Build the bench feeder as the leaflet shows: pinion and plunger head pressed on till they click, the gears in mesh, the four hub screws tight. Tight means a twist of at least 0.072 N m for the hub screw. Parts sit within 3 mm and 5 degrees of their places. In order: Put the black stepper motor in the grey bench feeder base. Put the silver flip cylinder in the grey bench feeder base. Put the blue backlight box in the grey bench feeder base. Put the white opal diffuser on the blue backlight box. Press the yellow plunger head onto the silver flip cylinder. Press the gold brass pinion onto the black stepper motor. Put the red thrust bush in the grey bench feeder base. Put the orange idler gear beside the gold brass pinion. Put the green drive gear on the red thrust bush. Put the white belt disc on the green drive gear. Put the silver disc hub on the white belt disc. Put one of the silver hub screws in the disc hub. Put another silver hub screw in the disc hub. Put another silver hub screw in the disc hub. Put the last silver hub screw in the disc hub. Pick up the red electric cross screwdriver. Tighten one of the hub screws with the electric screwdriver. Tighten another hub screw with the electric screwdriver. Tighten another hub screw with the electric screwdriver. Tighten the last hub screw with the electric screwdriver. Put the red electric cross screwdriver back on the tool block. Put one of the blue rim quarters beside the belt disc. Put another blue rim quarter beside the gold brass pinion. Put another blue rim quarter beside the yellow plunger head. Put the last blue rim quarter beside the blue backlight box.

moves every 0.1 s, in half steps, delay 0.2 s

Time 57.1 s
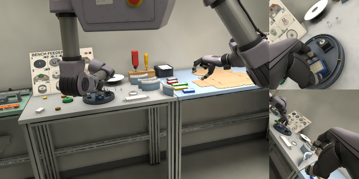C519 R578581524459583538439444556040t515519624i523574626m505575625r489540566l473537560e597548416 L443615558495600499524500403028t515475624i522432625m505432624r488457556l472460551e440562454

L500502500
L502500499500502497500
L502500499502502496500
L500502500501502494500
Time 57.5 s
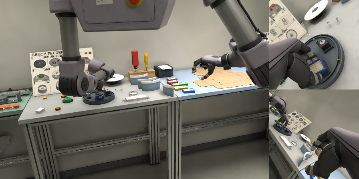C519 R578581524459583538439444556040t515519624i523574626m505575625r489540566l473538560e597548416 L443615558496600499524500403029t515475624i522432625m505432624r488457556l472460551e439562454

L500502500501500494500
L500502500
L497504500
L497504500
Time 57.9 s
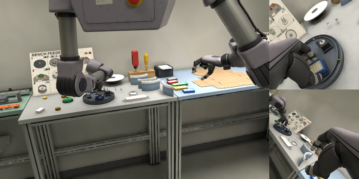C519 R577581524459583538439444556040t515519624i523574626m505575625r489540566l473537560e597548416 L443615558500600500523500403029t515475624i522432625m505431625r488457556l472460551e438562453

L497504500
hold
L500502500
hold
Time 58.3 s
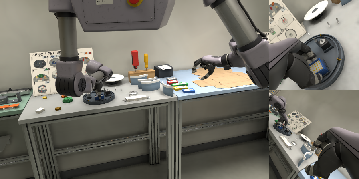C519 R578581524459583538439444556040t515519624i523574626m505575625r489540566l473537560e597548416 L443616558500600500523500403029t515475624i522431625m505431625r488457556l472460551e437562453

hold
Lt501490498i500505499m500504499
Lt500500501i500501500m500501500
Lt500501500i500499500m500499500
hold
Lt500500499i500499500m500499500
L500502500t500501500i500499500m500498500
Lt500504500i500496500m500495500
Lm500495500
Lt500502500m500495500
Lm500496500
